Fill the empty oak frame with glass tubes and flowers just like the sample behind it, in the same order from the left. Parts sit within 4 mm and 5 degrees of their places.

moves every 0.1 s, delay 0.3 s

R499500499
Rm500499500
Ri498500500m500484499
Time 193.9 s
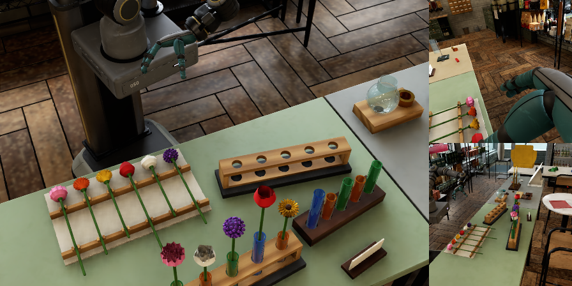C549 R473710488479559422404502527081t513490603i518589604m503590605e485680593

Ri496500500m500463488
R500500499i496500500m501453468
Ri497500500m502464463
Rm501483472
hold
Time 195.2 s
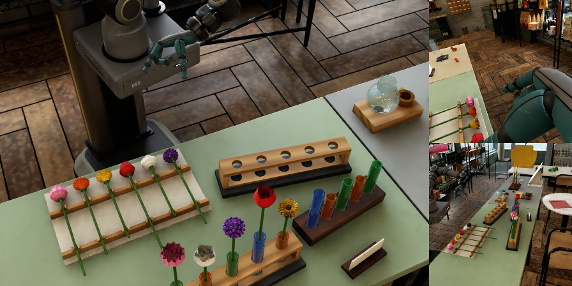C549 R474710487478559422404502528061t513489603i513589604m505537562e488680593

B538552466
B538553465
B537552466
B534548469
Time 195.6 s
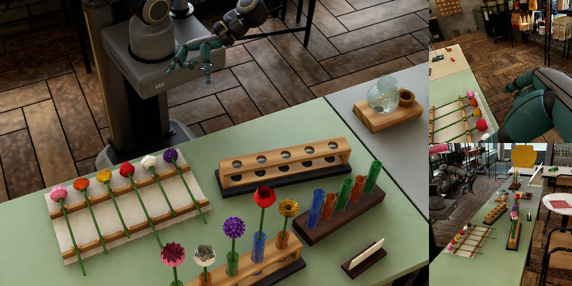C549 R490710483472559424407502536061t513489603i513589604m505537562e509680588

B530541473
B524533478
B516523485
B508512493
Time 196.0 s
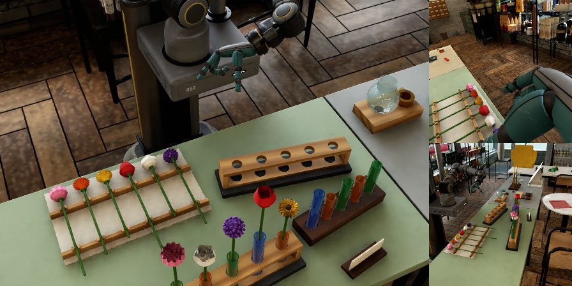C549 R508710478465559427410502544061t513489603i513589604m505537562e536680580

hold
hold
hold
hold
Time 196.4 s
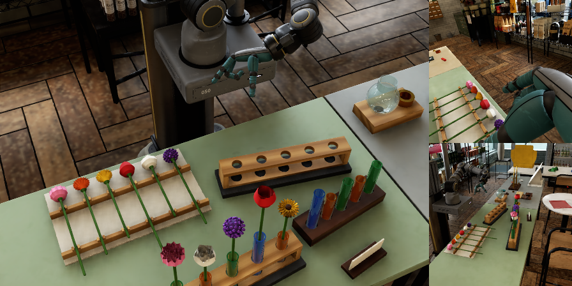C549 R514710475462559428412502548061t513489603i513589604m505537562e549680575

hold
hold
R494501500501501497500t500501500i500499500
R488504501503502494500t500506501i500494501
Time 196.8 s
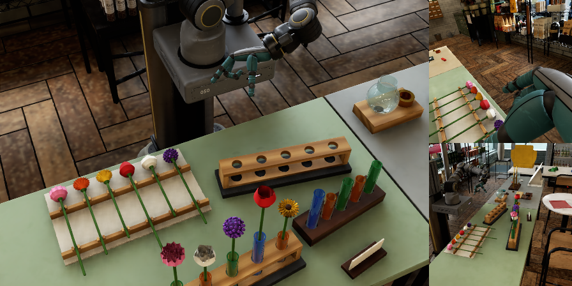C549 R514710475462559428412502548061t513489603i513589604m505537562e549680575

R478507502505503489500t500512501i500489501
R471510503506504485500t500515501i500485501
R466512505507504482500t500513500i500486500
R463514505508505480500t500512500i500487500
R463515505507503479500
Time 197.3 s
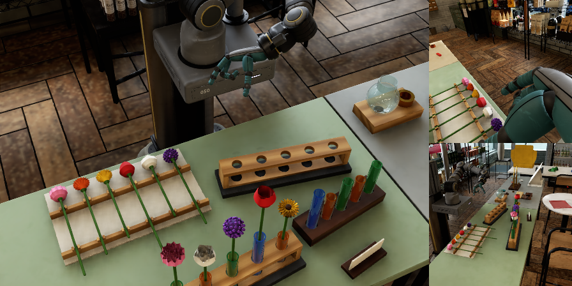C549 R510711476465563431413506549052t513495604i513582605m505537562e548677574

R464516504506500479500t500513499i500489499m501500499
R468518504504497479500t500501500i500499500m501500500
R472521504502496480500t500503500i500498500
R479522501500495482500t500507499i500492499
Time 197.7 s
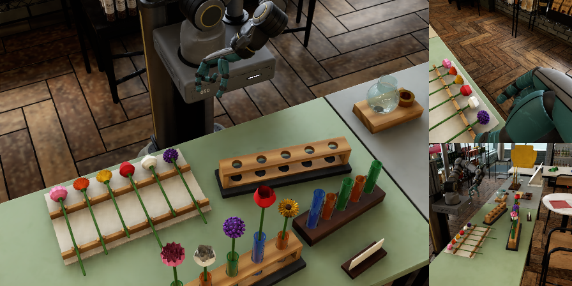C549 R498716478478576438419522555028t513510605i513566605m505537562e541666570

R486521498499494483500t502523494i503476493m500500498
R494518493497492485500t500502500i500499500m499500500
R499514488496491485500t500494501i499509502
R505509483493488486500t499488503m500500501
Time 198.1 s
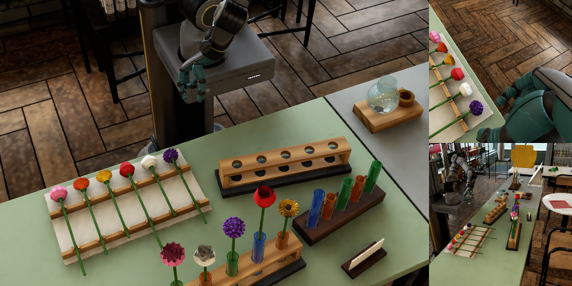C549 R489724479501580440425540552020t513516604i513561605m506537562e531656568

R509504478491487486500
R512500475489485487500
R514496472487485489500
R517492468486485492500
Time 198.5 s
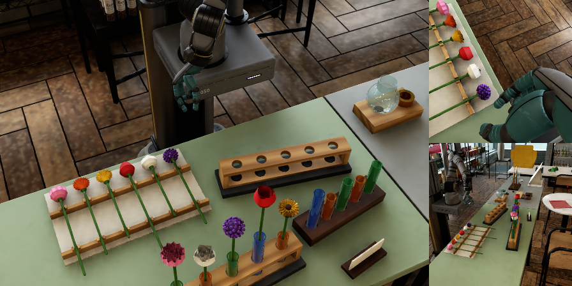C549 R489729475526574437429558539018t513518604i513561605m505537562e518649564

R520488465484485494500
R523484463483485496500
R524481462482486497500
R527476461481487498500
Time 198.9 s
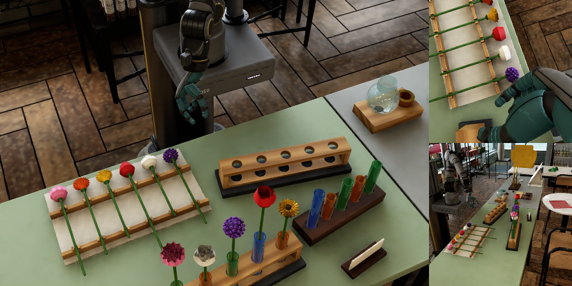C549 R494728466544561434432570519020t513516605i513562605m505537562e510646562

R529474459481487499500
R533471459481488501500
R535470459481489502500
R539468460480491502500
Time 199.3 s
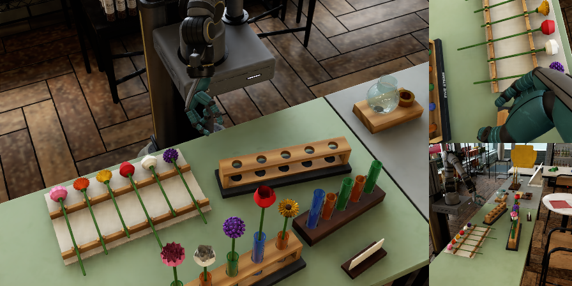C549 R503721453558544432434574491020t513516605i513562605m505537562e503645557

R542468461481492502500
R545469463482494503500
R548471465484496504500
R553476469487498505500
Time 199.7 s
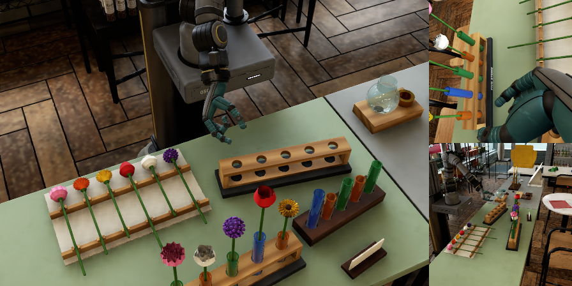C549 R515710438567530432435568465020t513516605i513562605m505537562e498644550

R558483473490499507500
R561495480495501510500
R562506487498502512500
R559520498502503514500
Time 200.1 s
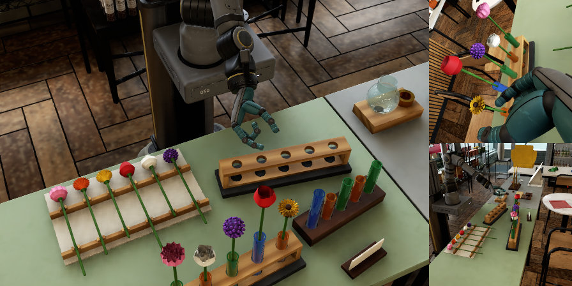C549 R532700425570519432435556448020t513516605i513562605m505537562e496646540

R555531507504503516500
R547539516506503518500
R541543523508503519500
R532543527508503520500
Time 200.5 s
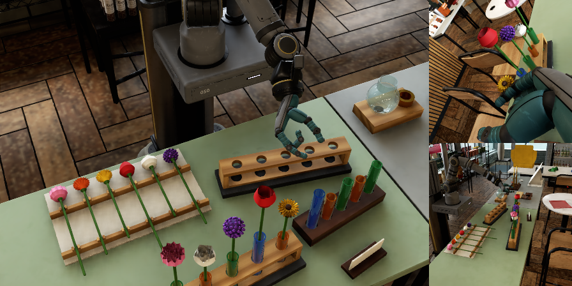C549 R553701420566526430427544448020t513516605i513562605m505537562e501650528

R525541530508503521500
R518536529507502522500
R514531527507502521500
R510527523506502520500
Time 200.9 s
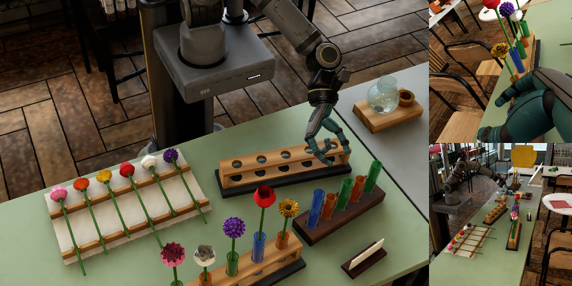C549 R569717427555547431416530454020t513516605i513562605m505537562e511657519

R508523520505502517500
R506517515504502513500
R504511510502501509500
R501505505
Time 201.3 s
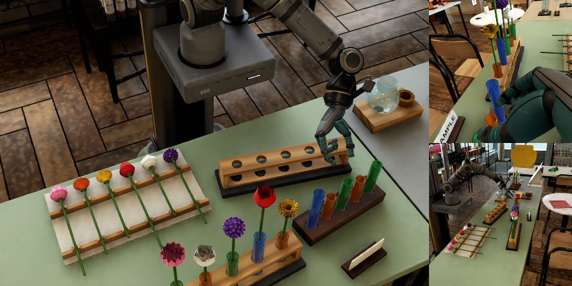C549 R574729437538565434410511458020t513516605i513562605m505537562e519662515

hold
R499500500
hold
hold
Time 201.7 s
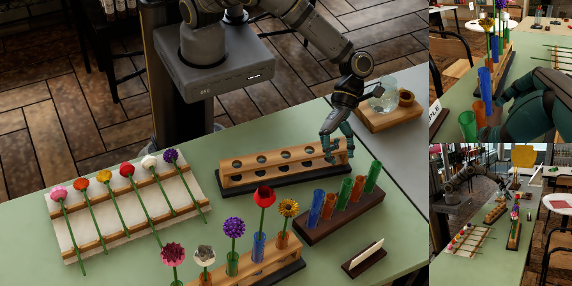C549 R576734442528572436408500460020t513516605i513562605m505537562e524666514

hold
hold
R498499499
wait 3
R501505494
R502510489
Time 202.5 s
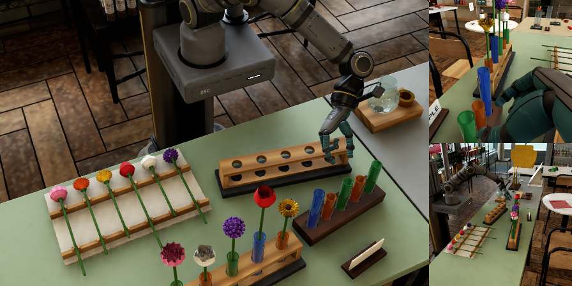C549 R576734442528572436408500460020t513516605i513562605m505537562e524666514

R504517482501500500500
R505520480
R506520480
R506518483
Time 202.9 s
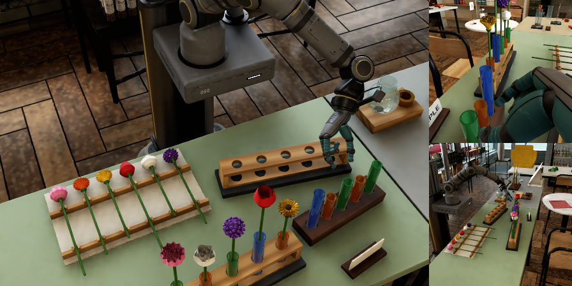C549 R576737439528572436408500460020t513516605i513562605m505537562e525668513

R504513487
R502509491
R501504495
hold
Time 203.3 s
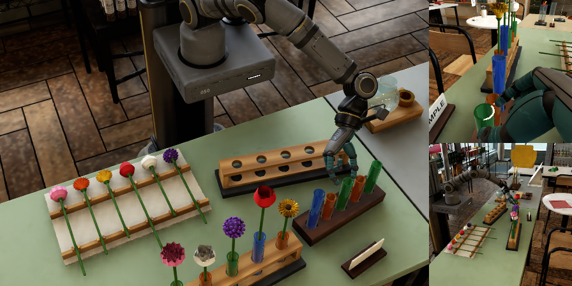C549 R578744433528572437408500460020t513516605i513562605m505537562e528675509

R500500499
Rt500505500i500497500
Rt500507500i500495500
Ri500495500
Rt500506500i500494500
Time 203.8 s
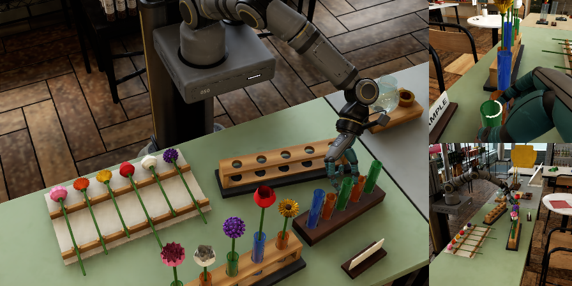C549 R579746431528572437408500460020t513516605i513562605m505537562e529678508

Rt500505500i500494500
Rt500502499i500497499
Rt501506498i501494498m500500498
Rm500500497
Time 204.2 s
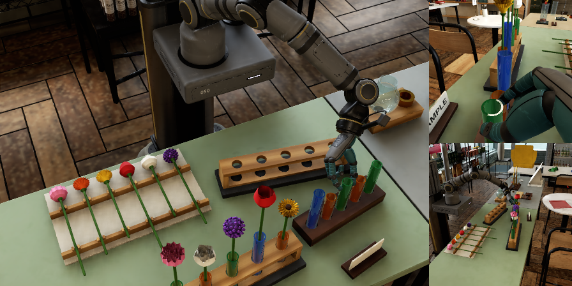C549 R579746431528572436408500460012t513523605i513557606m505537562e529678508

R499498499t501508498i501493498
R499489500t500508498m500500497
R499479500m500500497
R497470501t500507499
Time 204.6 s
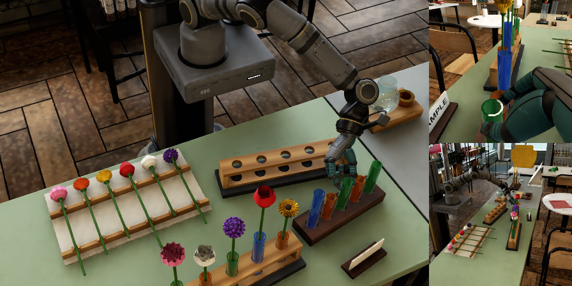C549 R579746431528572437408500460011t513523605i513556605m506537560e529678508

R493467502500501500500
R484471506500504500500m500500498
R474479510500507500500
R461486515500510500500
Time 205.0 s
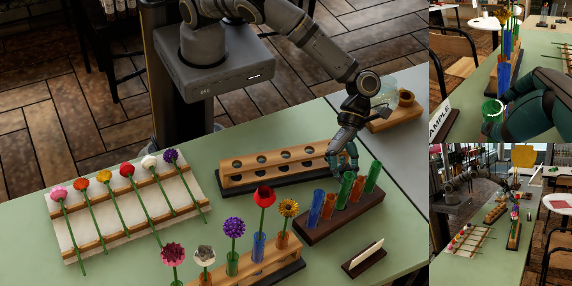C549 R579738431528572436408500460010t512523605i513556605m506537557e528675509

R452489518500512500500
R446490520500514500500
R444490521500514500500
R444489522500514501500
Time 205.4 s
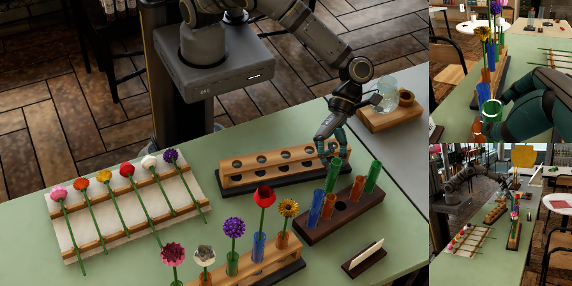C549 R568731435522572434405500468010t512523605i513556605m506537555e523667512

R443489522501514501500
R444489521501515500500
R444490521501515500500
R446490520500514500500
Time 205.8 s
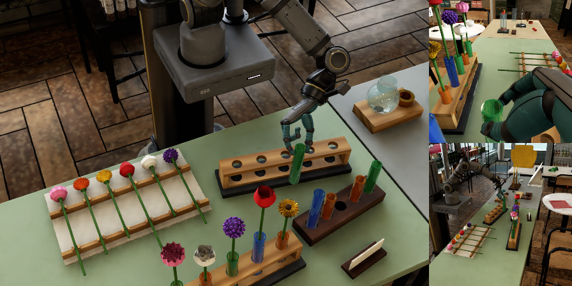C549 R549727443511572431401500484010t512523605i513556605m506537555e514658519

R448491519500513501500
R456494516500511500500t502507498
R466500512501509500500
R480507508501506500500
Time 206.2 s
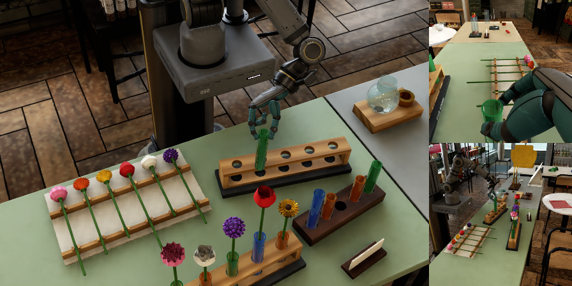C549 R526723451498572430400500503010t512523605i513556605m506537555e506649530

R489511503
R496509501
hold
R500501500
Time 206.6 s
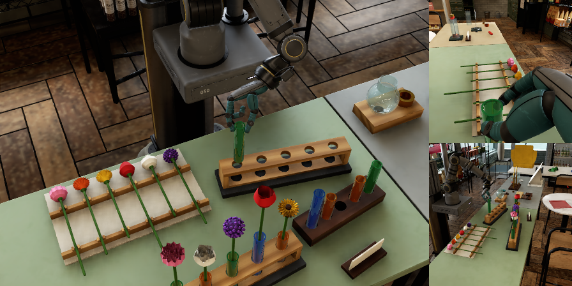C549 R517725455492572431401500511010t513523605i513556605m506537555e504648533

hold
hold
R500501499
R500502499
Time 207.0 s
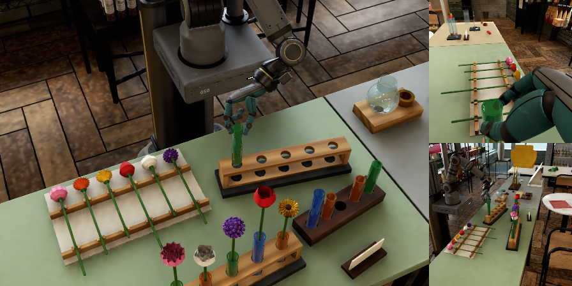C549 R517726455492572431401500512010t513523605i513556605m506537555e504648533

R501503499501500501500
R501504499
R501505499
R500505500
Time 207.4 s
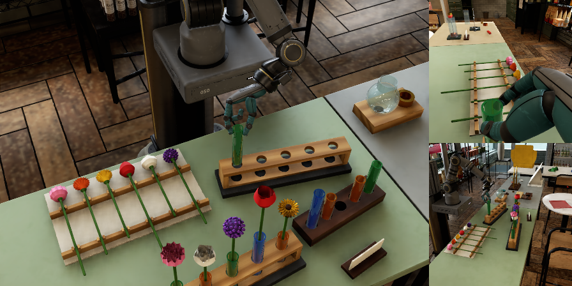C549 R517727455492572431401500512010t513523605i513556605m506537555e504648532

R499506500
R499506500
R500506499
R500503499
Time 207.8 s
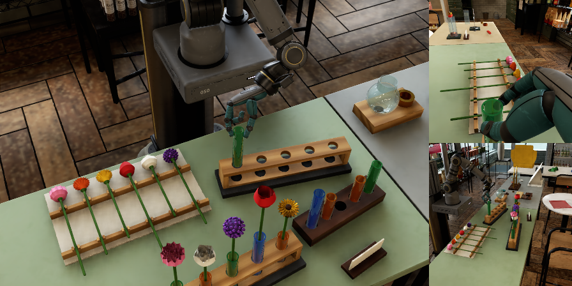C549 R517728455491573432401499512010t513523605i513556605m506537555e505649531

hold
hold
R500509500499500500500
R500519500
